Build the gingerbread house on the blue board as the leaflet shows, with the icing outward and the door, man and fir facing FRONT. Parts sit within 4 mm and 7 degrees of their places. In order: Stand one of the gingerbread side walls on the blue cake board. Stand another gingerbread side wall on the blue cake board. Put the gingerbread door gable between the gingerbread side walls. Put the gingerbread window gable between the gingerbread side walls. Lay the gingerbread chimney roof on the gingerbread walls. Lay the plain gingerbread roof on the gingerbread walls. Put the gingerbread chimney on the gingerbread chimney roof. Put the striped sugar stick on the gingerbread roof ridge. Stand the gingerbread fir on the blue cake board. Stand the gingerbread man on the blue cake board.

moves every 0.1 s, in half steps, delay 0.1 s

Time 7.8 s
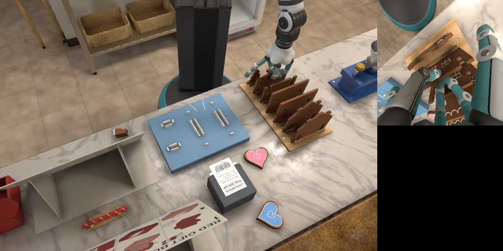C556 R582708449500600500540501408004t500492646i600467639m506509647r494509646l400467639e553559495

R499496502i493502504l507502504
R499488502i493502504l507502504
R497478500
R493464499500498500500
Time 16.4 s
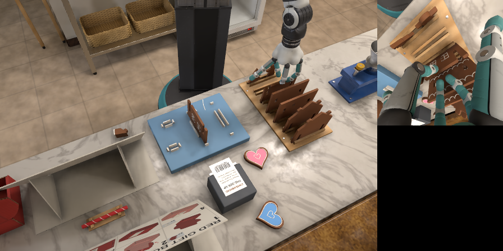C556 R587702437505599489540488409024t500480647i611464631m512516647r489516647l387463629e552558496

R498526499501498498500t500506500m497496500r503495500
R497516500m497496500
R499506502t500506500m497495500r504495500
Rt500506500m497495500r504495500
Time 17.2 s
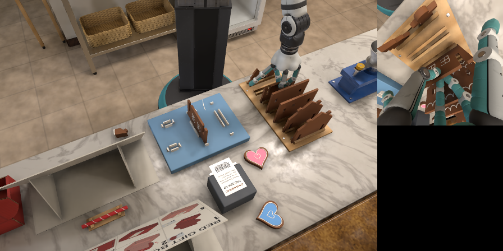C556 R587708437505599489541488410008t500488648i609465633m507509648r493509648l387463629e554562493

Rt500530477i499500501m485479481r517478480l506502505
Rt500532474i496501503m483477478r518475477l507502506
R499496502t500531475i495502504l506502505
R499488502i495502504l506502505
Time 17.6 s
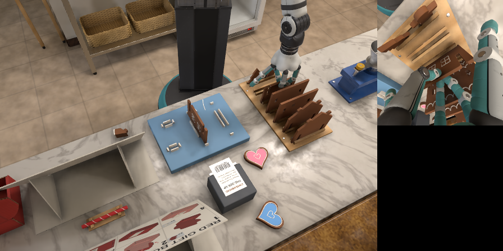C556 R587708437505599489541488410004t500491646i605466636m506508646r494508647l393465635e554562493

R497478500i494502504m484477479l506502505
R493464502500502500500t500530476l506502504
R486454504500506500500t500529476i496501502l503501502
R469452503500512500500i496501503
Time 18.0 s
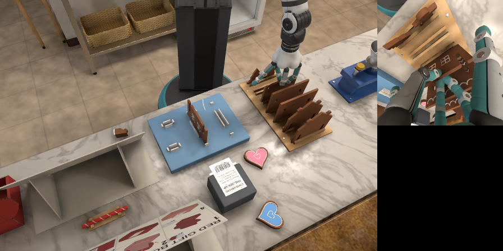C556 R587704437505599489541488409004t500491646i599468640m506509646r495509647l399467639e553559495

R449458502501520498500i495502503
R430466497504532498500i497501502r516474477
R418474489506544499500i500500499
R411480479504552498500i499500500
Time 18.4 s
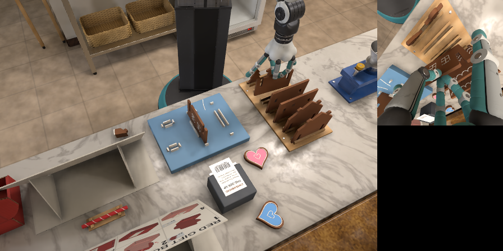C556 R575694436504599490521490403004t500491645i594469643m505509646r495509647l403468642e543551498

R409484472503556500500
R410488465504562501500t500529477i496501502m485476479
R414496457504566501500
R419504454503568500500
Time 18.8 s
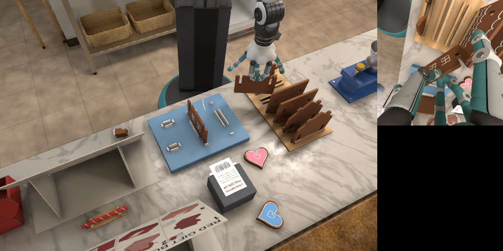C556 R557692429501600492482493402004t500491646i593470643m506509646r495509647l403468642e536551496

R423508452503568500500i498501501m485476478r516473476
R428512449502566501500
R432516447500566503500
R439518452500560503500
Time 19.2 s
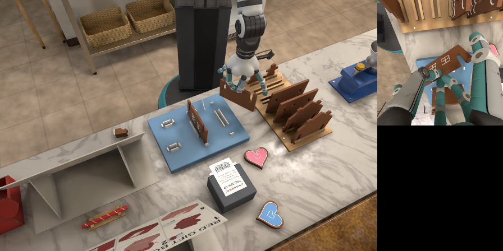C556 R540694418498600495435495424003t500491646i590471645m506509646r495509647l403468642e529556489

R448516460499552502500
R463510472499538502500
R476504485499522502500
R489500494499510502500
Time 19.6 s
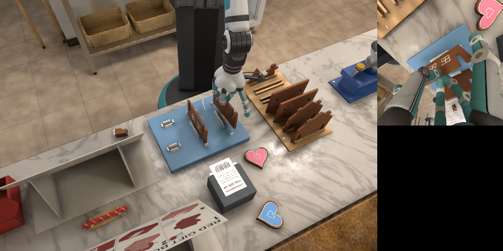C556 R529698408495600497411494455003t500491646i590471645m505509646r495508647l403468642e525563482

hold
hold
Ri499500500m486475478r515472476
hold
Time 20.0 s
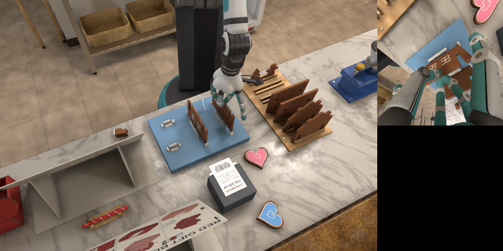C556 R528698407494600497409494459003t500491646i590471645m506509646r495508647l403468642e525564482

R497498503500498500500
R497502503
R497506503502498501500
R499510502
R499514502500498500500
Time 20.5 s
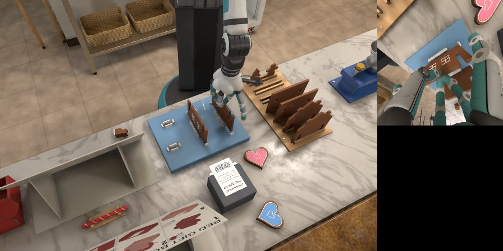C556 R528700407494600498410493458003t500491646i589471645m506509646r495508647l403468642e525565481

R497514503
R497510503
R497506503
hold
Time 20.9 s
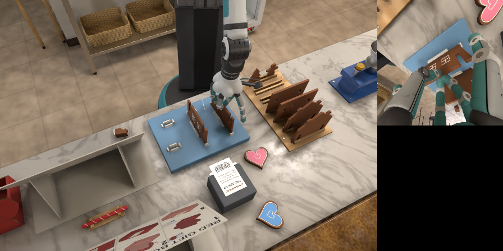C556 R528702407494600498410493457003t500491646i589471645m506509646r495508647l403468642e525566480

hold
R497504503t500515490m493486490r508484489l499500499
Rt500501500m500499500r500499500l499500500
Rt500499500m500501500r500501500l499500500
hold
Rt500500499m500500499r500500499
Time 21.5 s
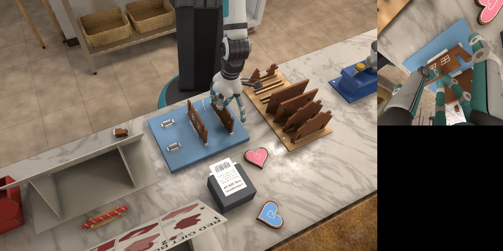C556 R528702407494600497410493457007t500489647i589471645m507510647r494510648l404469642e525567480

Rt500499499i502500499m500500499r500500499l498499499
R499500504t500495499i503499499m502503499r498503499l497499498
Rt500491500i512496494m503504500r496505499l493498495
Ri513496492m503504500l493498495
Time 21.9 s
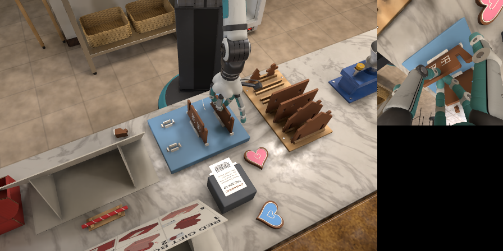C556 R528703407494600498410493457013t500486645i592470644m508512646r492512647l402468642e525567480

Rt500497501i513496491l492497494
Ri511496492l492497494
Ri509497492l494498495
Ri506498495l496499496
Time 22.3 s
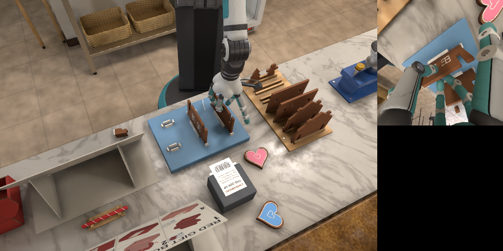C556 R528703408494600498410493457022t500481646i608465634m511515646r489516646l393465635e525567480

Rl496499497
Rl496499496
hold
R499496502l497499497
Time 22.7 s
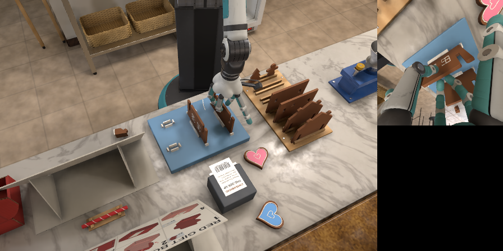C556 R528703407494600498410493457022t500481646i613463629m511515646r489516646l390464632e525567480

R499488502
R500478503i500500499
R507462504500498500500
R518446500500494500500t500499500i501500499m501501500r499501500
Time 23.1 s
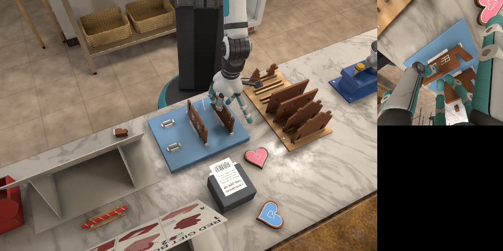C556 R529700408494600498410493457022t500481646i612464630m511515646r489516646l388464629e525564482

R545438496500486500500
R573440493503478500500
R593446491503472500500
R603452489504466498500
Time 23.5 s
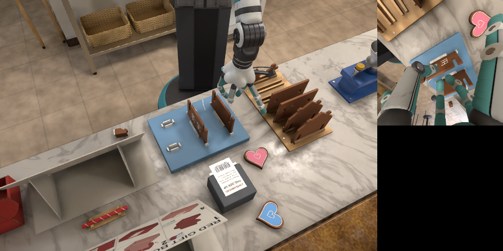C556 R539689407494600498415493448024t500480646i613463629m511516646r489516646l388464629e529560485

R605458489504458498500
R604466490503454497500
R601476490503448497500
R599486491503442497500
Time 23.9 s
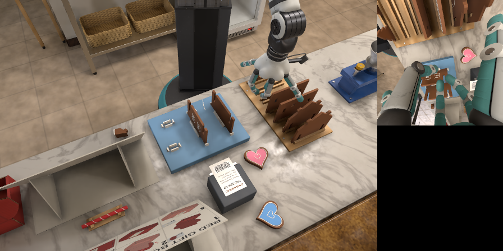C556 R565679404495600498439496421024t500480646i613464629m511516646r488517646l388464629e541562487

R594500492503436497500
R589510493503432497500
R583518494503428497500
R579524495503426497500
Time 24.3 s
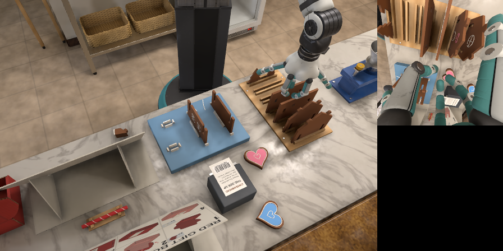C556 R584680402497600499478499402024t500480646i613464629m511516646r488517646l388464629e548568485

R569524498501430496500
R557520497501440496500
R540512499500458497500
R523508501500476497500
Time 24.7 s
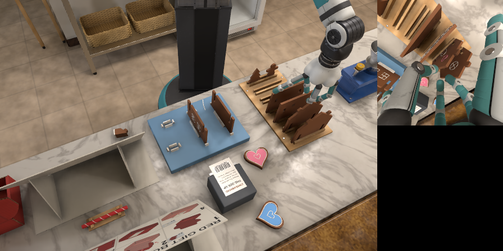C556 R601686401499600500534501406024t500480646i613464629m511516646r488517646l388464629e557580482

R509502502500488497500
hold
hold
hold
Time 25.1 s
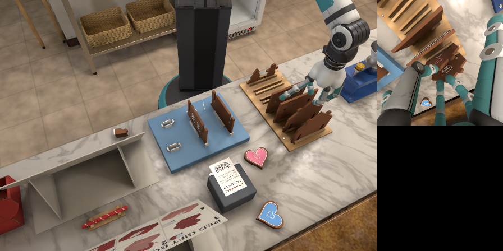C556 R604686401500600500542500409024t500480646i613464629m511516646r488517646l388464629e558581482

R499502502
R496510502
R496520502
R497528503500502500500
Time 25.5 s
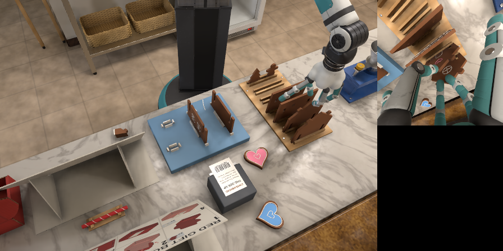C556 R604689401501600500541500409024t500480646i613464629m511516646r488517646l388464629e558582481

R497532503
R496530502t500501500m500499500r501499500
R496522502499500502500t500505500m498496500r502496500
R497512503
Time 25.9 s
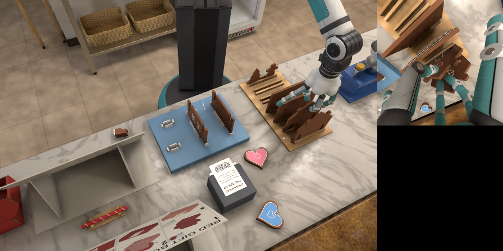C556 R603696401500600500541500409023t500481646i613464629m511516646r489516647l388464629e558585480

Rt500505500m497496500r503496500
R497500503t500505500m497496500r503496500
Rt500505500m497496500r503496500
Rt500505500m497496500r503496500
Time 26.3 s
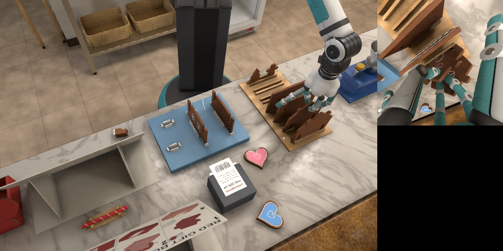C556 R603697401500600500541500409010t500488647i613464629m508511647r492511647l388464629e559586480

Rt500500499m497496500r503495500
Rt500506496i499500501m496495496r504495496
Rt500519488i495501504m490487489r510486489l504501504
Rt500530478i494502505m485480481r515480481l506502505
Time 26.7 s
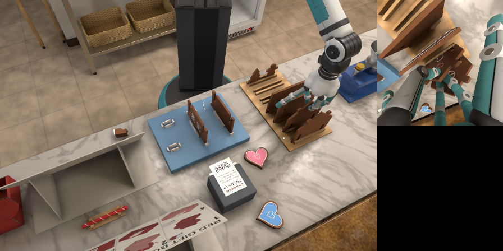C556 R603697401500600500541500409005t500489646i612464630m507508646r494508646l388464630e559587480

Rt500531475i494502505m484478479r516478479l506502505
R499488502i494502505r516477479l506502505
R499478502t500529476i494502505l506502505
R495464503i494502504l506502505
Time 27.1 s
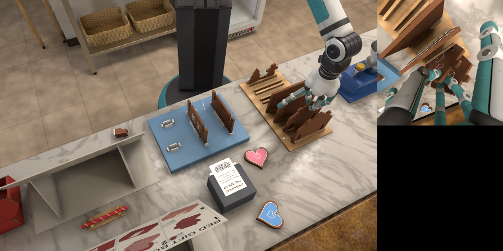C556 R603696401500600500541500409004t500491645i605466636m506508646r494508646l395466636e559586480

R487448503i494502504l506502504
R473434501i494502504
R459426500i493502504m485477480
R439418499i493502504l504501502
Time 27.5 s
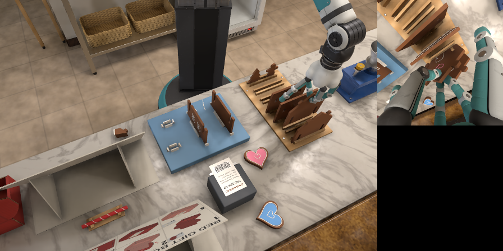C556 R600684400500600500541500409004t500491645i598468641m506508646r494508646l402468641e556579482

R426414499l505501503
R418418499i495502502l505502503
R413424501
R410434506
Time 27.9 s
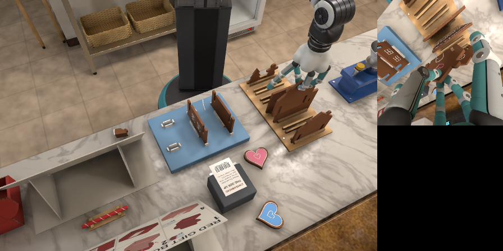C556 R583666400500600500541500409004t500491645i590471645m506508646r494508646l407470644e547566486

R407444509
R403456513
R398470517
R396488523
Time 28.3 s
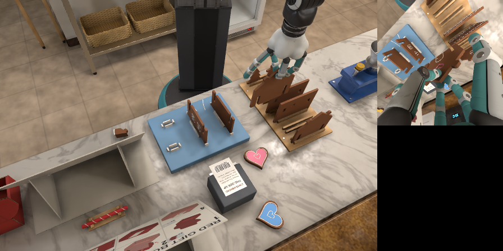C556 R562656401500600500541500409004t500491645i589471645m506508646r494508646l407470644e537555492

R393502526
R393512529
R392520530500500500500
R392526533
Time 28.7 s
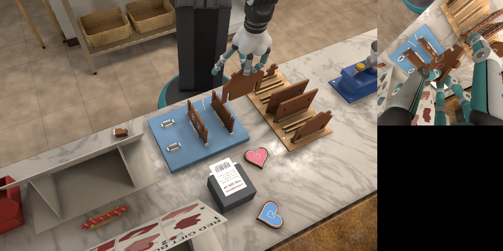C556 R539657406500600500541500409004t500491645i589471645m506508646r494508646l407470644e527549496

R394532534
R404530532
R420526527
R445518519t500529477r515476479l501500500
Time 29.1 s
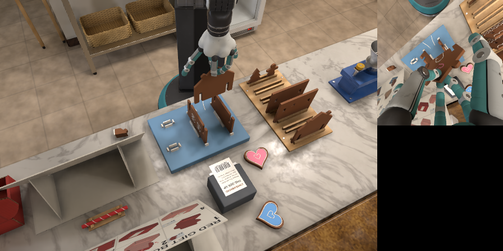C556 R517664412501600500541499409004t500491645i589471645m506508646r494508646l407470644e518546499

R467510512
R484504507
Rl503501501
hold
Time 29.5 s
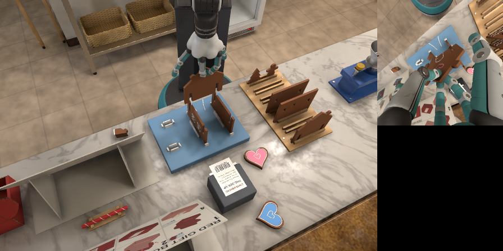C556 R510667414500600500541500409004t500491645i589471645m506508646r494508646l409470644e515546499

hold
R500500503
R499504504
R499512504
R499518504498500499500
